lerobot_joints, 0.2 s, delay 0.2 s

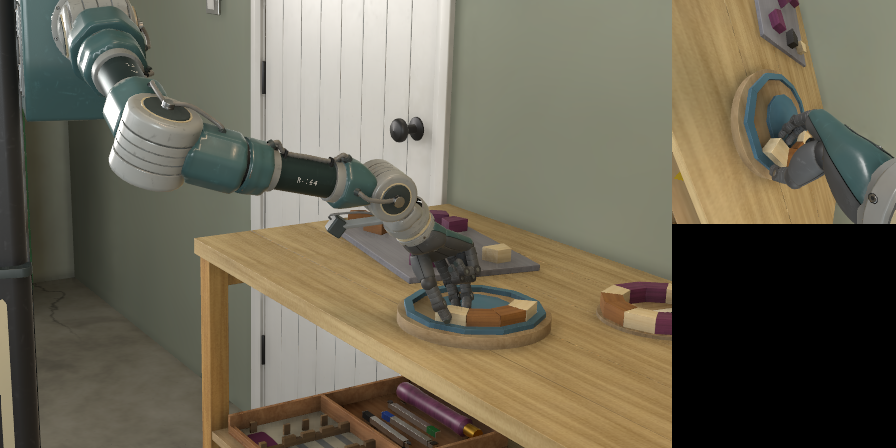R joints 7 73 -22 92 80 -34 -49, 519 -438 44, 28 -30 -91, 71 70 -1, 42, tips 15 19 124, 24 77 125, 6 74 125, -10 40 63, -22 40 57. Torso joints 798. Base. Camera -102 -1838 565, 29 92 -25, 95 -30 2
{"j1.pos": 6.6, "j2.pos": 73.0, "j3.pos": -22.1, "j4.pos": 92.4, "j5.pos": 79.9, "j6.pos": -34.1, "j7.pos": -48.7, "grip.pos": 44, "thumb_x.pos": 14.6, "thumb_y.pos": 18.9, "thumb_z.pos": 124.4, "index_x.pos": 23.7, "index_y.pos": 77.1, "index_z.pos": 124.9, "middle_x.pos": 6.3, "middle_y.pos": 74.5, "middle_z.pos": 125.4, "ring_x.pos": -10.1, "ring_y.pos": 39.9, "ring_z.pos": 63.4, "little_x.pos": -21.6, "little_y.pos": 39.7, "little_z.pos": 57.3, "t1.pos": 797.6, "forward.pos": 0.0, "left.pos": 0.0, "turn_left.pos": 0.0}

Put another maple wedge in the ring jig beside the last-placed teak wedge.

{"j1.pos": 6.7, "j2.pos": 73.3, "j3.pos": -22.0, "j4.pos": 92.8, "j5.pos": 79.8, "j6.pos": -34.4, "j7.pos": -48.3, "grip.pos": 45, "thumb_x.pos": 14.7, "thumb_y.pos": 18.7, "thumb_z.pos": 124.4, "index_x.pos": 24.3, "index_y.pos": 79.3, "index_z.pos": 125.1, "middle_x.pos": 6.3, "middle_y.pos": 75.5, "middle_z.pos": 125.4, "ring_x.pos": -10.1, "ring_y.pos": 39.9, "ring_z.pos": 65.4, "little_x.pos": -21.0, "little_y.pos": 39.1, "little_z.pos": 59.6, "t1.pos": 797.5, "forward.pos": -0.1, "left.pos": -0.2, "turn_left.pos": 0.0}
